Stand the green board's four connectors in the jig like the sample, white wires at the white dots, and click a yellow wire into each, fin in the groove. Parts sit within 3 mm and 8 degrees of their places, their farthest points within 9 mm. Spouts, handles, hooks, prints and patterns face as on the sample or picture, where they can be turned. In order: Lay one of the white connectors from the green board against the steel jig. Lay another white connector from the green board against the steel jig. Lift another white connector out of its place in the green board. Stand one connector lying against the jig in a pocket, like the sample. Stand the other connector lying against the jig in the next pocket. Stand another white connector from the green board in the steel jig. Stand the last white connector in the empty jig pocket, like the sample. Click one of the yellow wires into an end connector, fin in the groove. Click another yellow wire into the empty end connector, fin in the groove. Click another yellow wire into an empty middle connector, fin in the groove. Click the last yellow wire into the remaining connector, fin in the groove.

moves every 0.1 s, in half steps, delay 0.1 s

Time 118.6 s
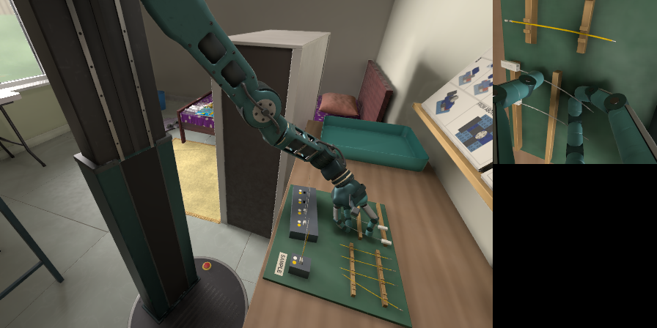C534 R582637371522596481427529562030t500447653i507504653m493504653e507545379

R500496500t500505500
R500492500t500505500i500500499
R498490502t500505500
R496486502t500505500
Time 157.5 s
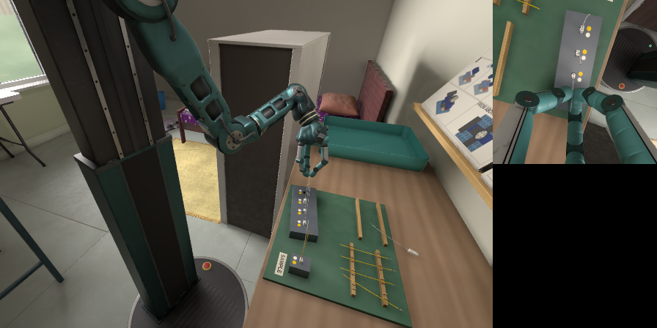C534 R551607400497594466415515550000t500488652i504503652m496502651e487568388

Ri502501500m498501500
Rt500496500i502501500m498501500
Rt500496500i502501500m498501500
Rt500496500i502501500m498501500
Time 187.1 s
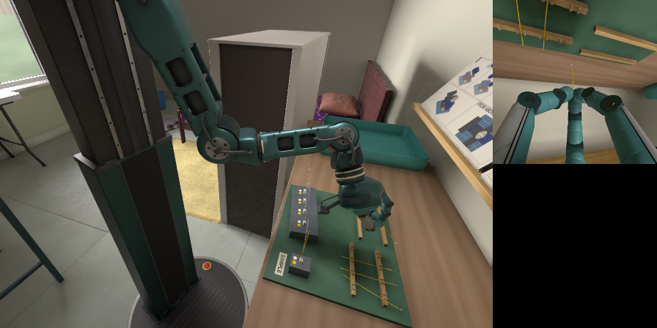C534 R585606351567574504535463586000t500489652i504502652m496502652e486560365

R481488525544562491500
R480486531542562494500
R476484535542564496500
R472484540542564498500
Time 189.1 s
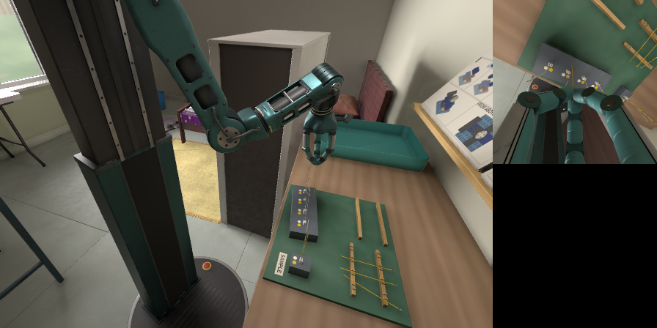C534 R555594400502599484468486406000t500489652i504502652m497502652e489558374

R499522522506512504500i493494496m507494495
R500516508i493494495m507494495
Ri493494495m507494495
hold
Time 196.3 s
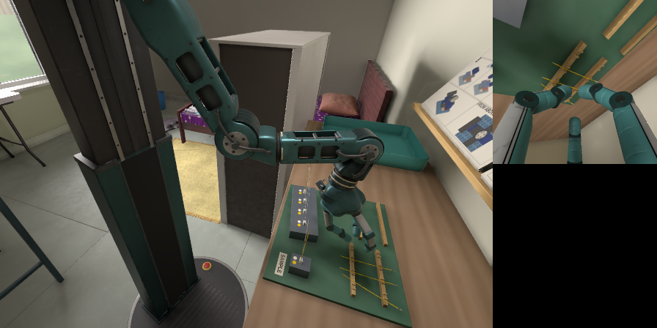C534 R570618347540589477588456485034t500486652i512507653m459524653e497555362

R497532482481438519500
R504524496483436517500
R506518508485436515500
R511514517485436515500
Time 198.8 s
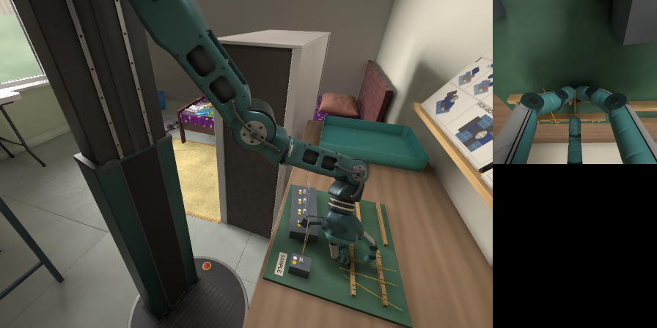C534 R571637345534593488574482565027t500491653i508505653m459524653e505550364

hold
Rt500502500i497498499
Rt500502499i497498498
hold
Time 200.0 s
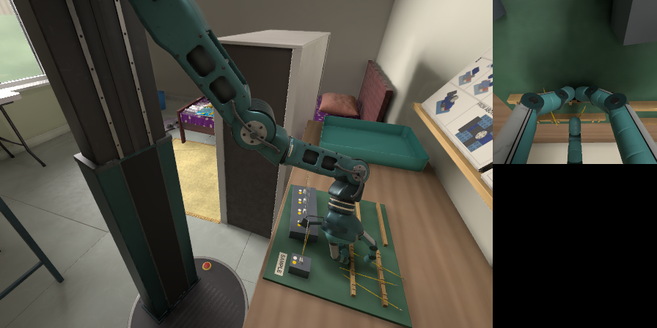C534 R571637345534593488574482565027t500491653i507504652m459524653e505550364

hold
hold
hold
hold
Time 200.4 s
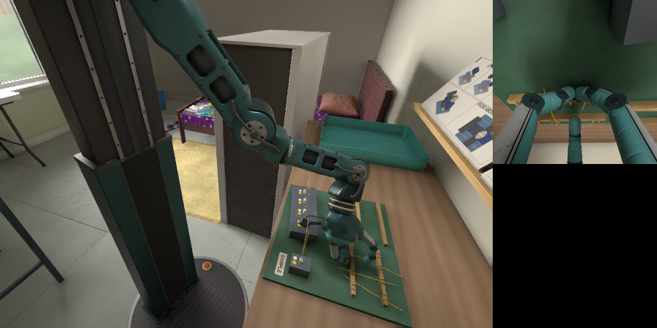C534 R571637345534593488574482565027t500491653i507504652m459524653e505550364

hold
hold
R508472498
R518450495498494500500
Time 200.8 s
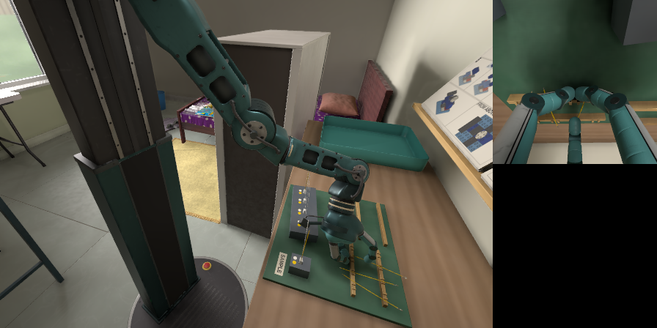C534 R571636345534593488574482565027t500491653i507504652m459524653e505550364

R522460495492478504500
R520482493488464507500
R522494493486458507500
R524498493484456507500
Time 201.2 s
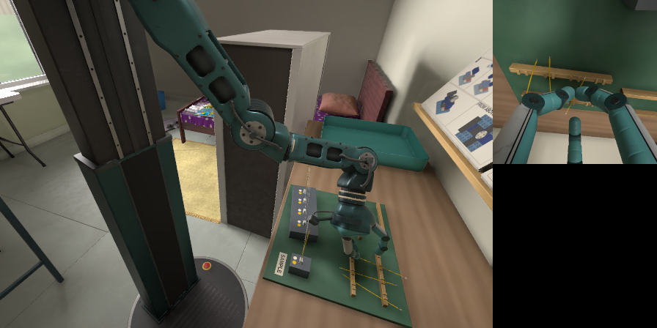C534 R575629343533594489561488579027t500491653i507504652m459524653e505550364

R520498495486458507500
R516498497486458507500
R510498497486456507500
R506498500484454507500
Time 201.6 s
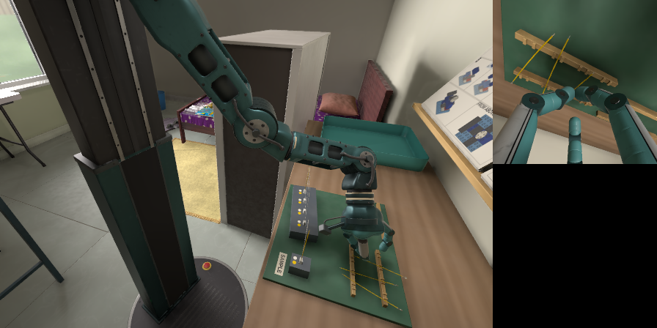C534 R579628342531594489532500595027t500491653i507504652m459524653e506550365

R504500500484454507500
R504498500486456507500
R504498500486456507500
R504498500486456507500
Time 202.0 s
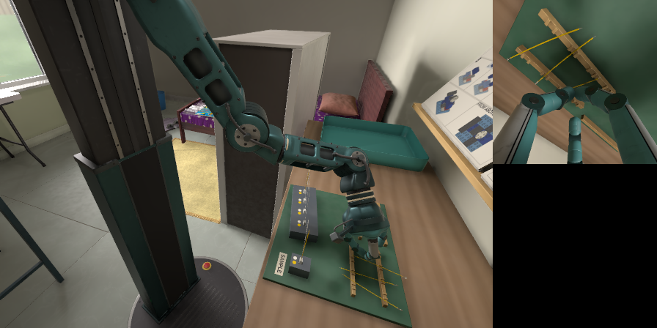C534 R580628342530595489503510599027t500491653i507504652m459524653e502552365

R504500500486456507500
R504498500486456505500
R502498498486458505500
R504498498484458507500
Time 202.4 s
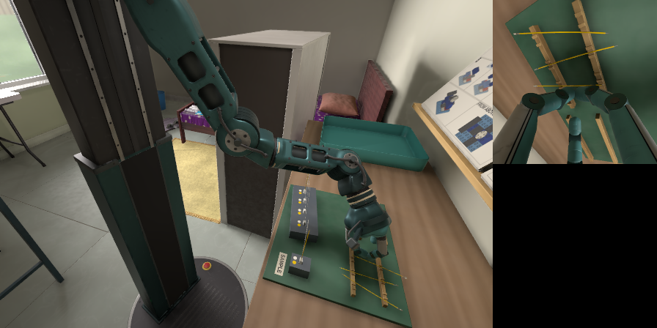C534 R581628342528595489469520593027t500491653i507504652m459524653e497555365

R504500500484456507500
R504500500486456507500
R504498500486456507500
R504498500486456507500
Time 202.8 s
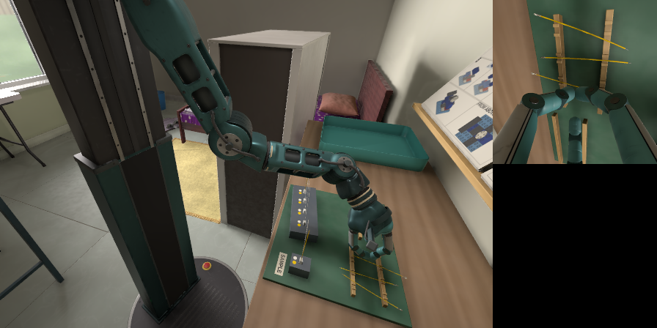C534 R582628342526596487437527572027t500491653i507504652m459524653e493557364

R504498500486456507500
R502498500488460507500
R502498500492474502500
hold
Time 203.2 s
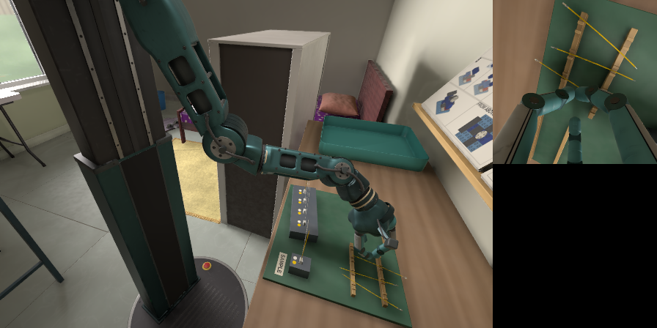C534 R583627342526596486417529547027t500491653i507504652m459524653e490558363

hold
hold
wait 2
R498502500500500502500
hold
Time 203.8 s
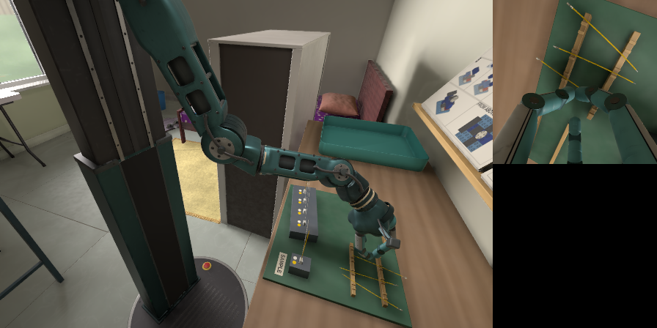C534 R583627342526595486416530545027t500491653i507504652m459524653e490558362

R498500500
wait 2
Rt500489500i505503501m509495500
Rt500490498i505503500m509495503
Rt500485501m509495503
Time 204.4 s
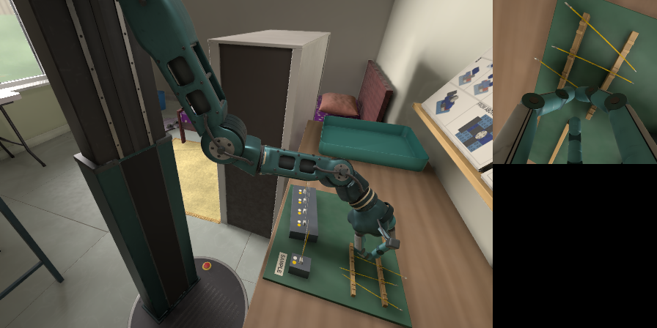C534 R582627342526596486416529545027t500490653i508505652m460523653e490558362

Rt500481502i502501500m509495502
Rt500478502m512493499
Rt500479501m514492498
Rt500479499m513492498
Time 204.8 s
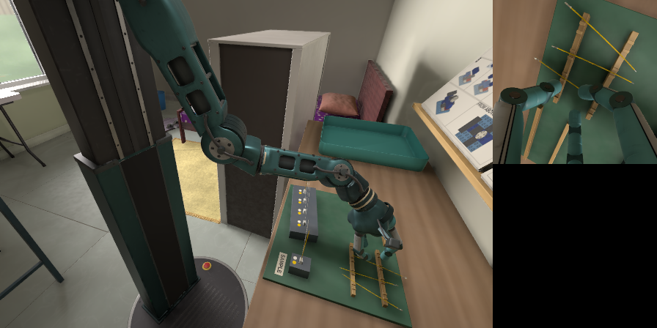C534 R582627342526596486416529545036t500467654i512507652m472516655e490558362

Rt500480498m512493498
hold
hold
hold
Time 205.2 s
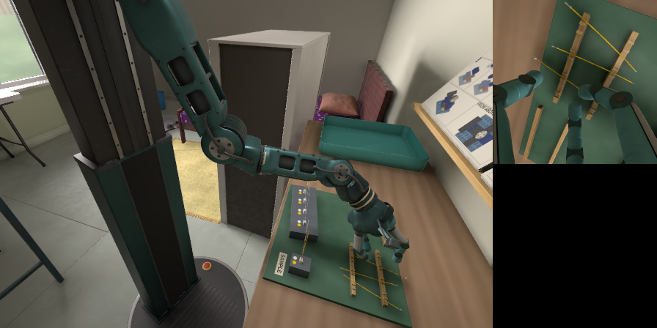C534 R582627342526596486416529545042t500443653i512507653m486508653e490558362

R502518504
R504536504500502500500
R502538504
R502532504
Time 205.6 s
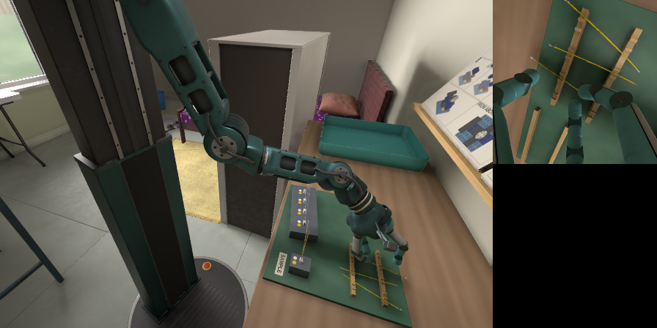C534 R583630343525596486416529546042t500441652i512507653m488507653e492557362

R500522502
R500514500
R498508500
R500502500
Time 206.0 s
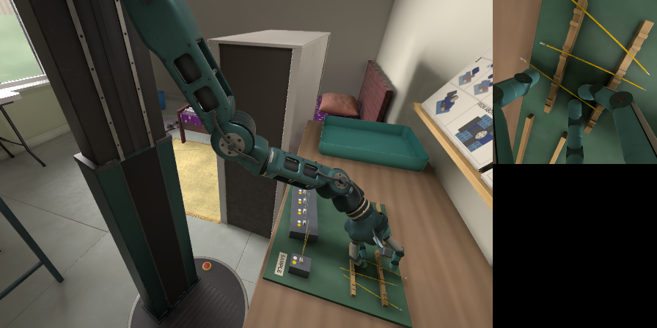C534 R583637343525596486416529546042t500441652i512507653m488507653e495556362

hold
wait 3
R502500498
hold
hold
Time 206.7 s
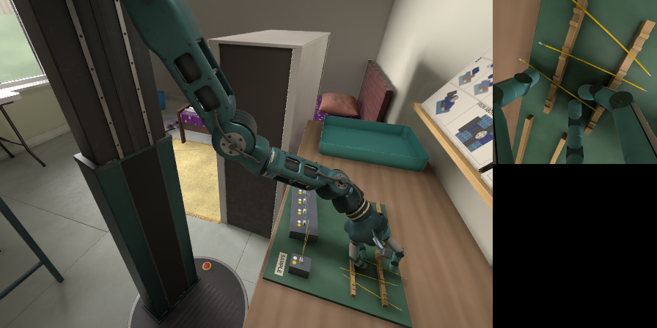C534 R583637343525596486416529546042t500441652i512507653m488507653e495556362

hold
Ri498499500m502499500
hold
Ri498499500m502499500
Ri498499500m502499500
Ri498499500m502499500
Ri498499500m502499500
Ri497499500m502499500
hold
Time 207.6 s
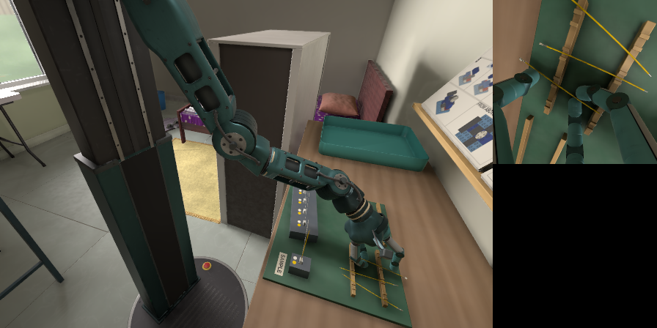C534 R583637343525596486416529546037t500441652i509505653m491505653e495556362

hold
hold
hold
hold
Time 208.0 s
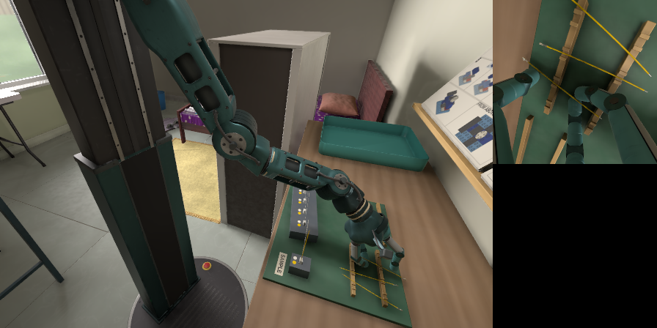C534 R583637343525596486416529546035t500441652i508504653m492505653e495556362

hold
R500494500
R500486500
R500480498498500498500
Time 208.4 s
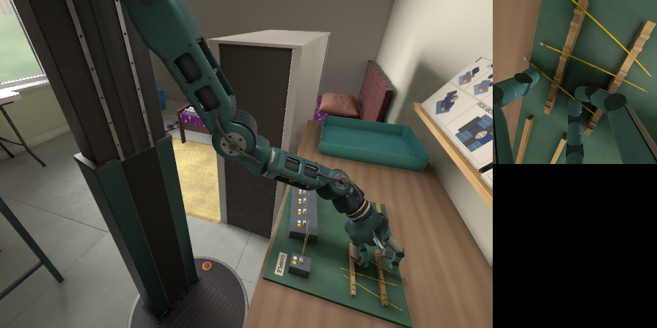C534 R583636343526596486416529546035t500441652i508504653m492505653e495556362

R504474496498500496500
R508470496498502494500
R512466493496502492500
R515466491496500492500
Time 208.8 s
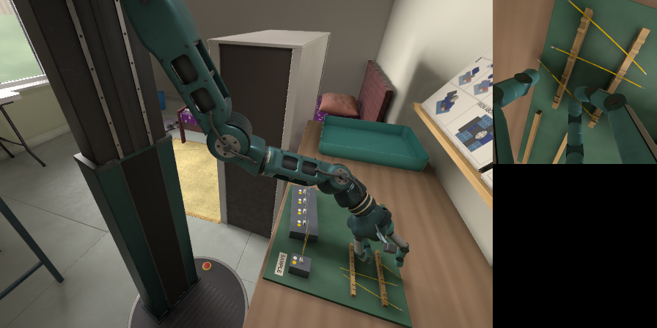C534 R584631342528595484417532546035t500441652i507504653m492504653e492557363

R517466489496500492500
R517472489496500494500
R515480491498500494500
hold
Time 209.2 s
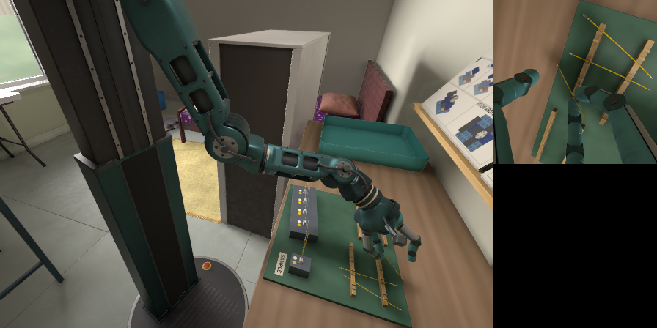C534 R588624340533593481419538545034t500441652i507504653m492504653e492558362

R502496498
hold
hold
hold
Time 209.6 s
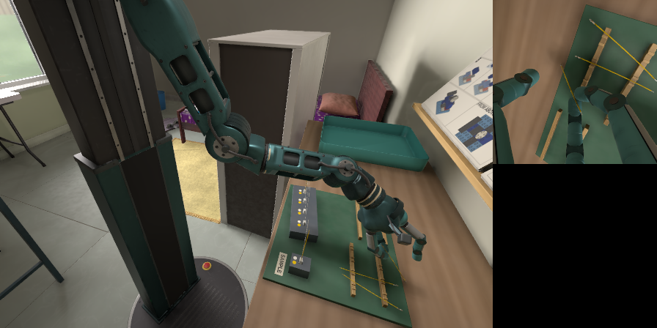C534 R589622339535592481420539545034t500441652i507504653m492504653e492557362

hold
hold
hold
hold
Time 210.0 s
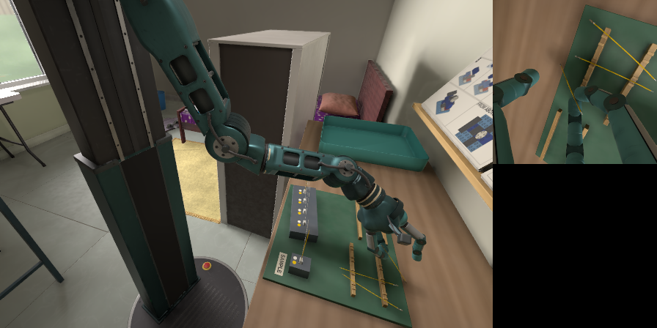C534 R589622339535592481420539545034t500441652i507504653m492504653e492557362

hold
hold
hold
R506490500
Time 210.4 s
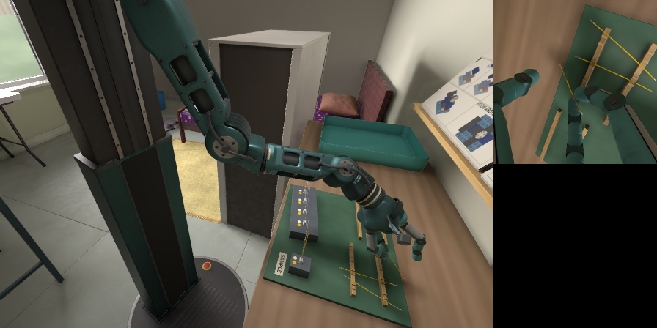C534 R589622339535592481420539545034t500441652i507504653m492504653e492557362

R512480499
R516472495
R517470491
R517472489
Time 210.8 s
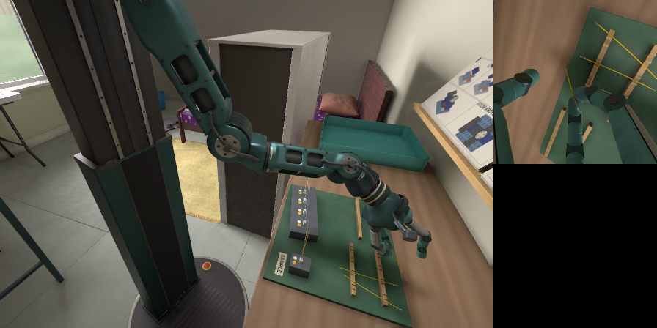C534 R591619339535592481420539545034t500441652i507504653m492504653e493557362

R514478491
R508490496
hold
hold
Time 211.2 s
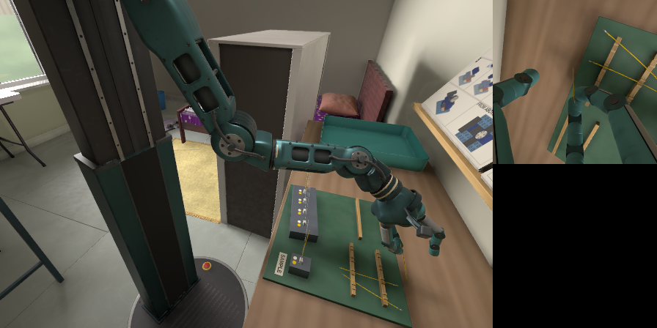C534 R594614337534592481420539545034t500441652i507504653m492504653e495556361

hold
Rt500524500
Rt500519503
Rt500518503
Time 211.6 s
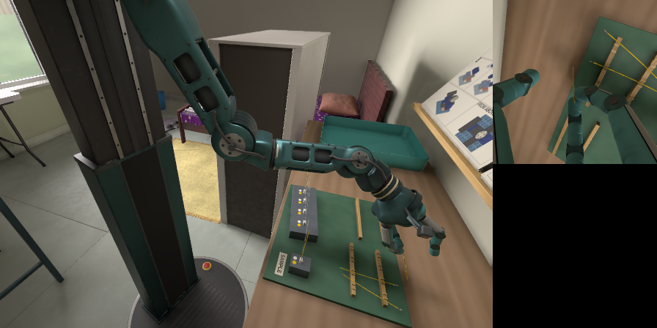C534 R594614337535592481420539545034t500441652i507504653m492504653e495556361

Rt500517501
Rt500520499
Rt500520497
hold
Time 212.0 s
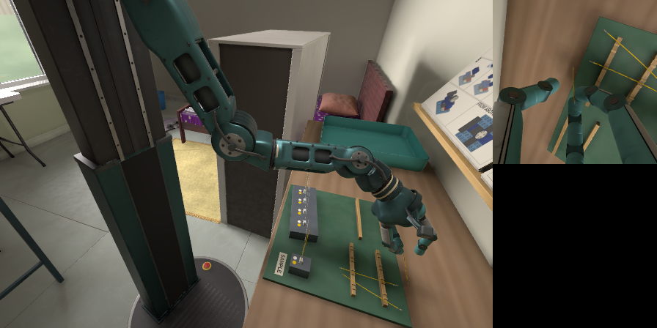C534 R594614337535592481420539545014t500472655i507504653m492504653e495556361

hold
hold
R504500508490490507500t500501500
R509500514481480513500
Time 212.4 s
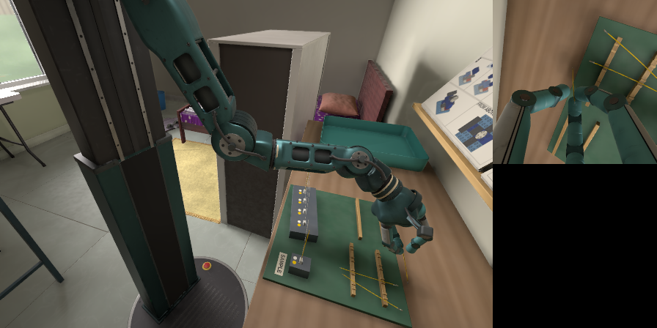C534 R594614337534592481420539545006t500483653i507504653m492504653e495556361

R513498515479476515500
R513500515479476517500
R515500515481476519500
R513500513485478519500
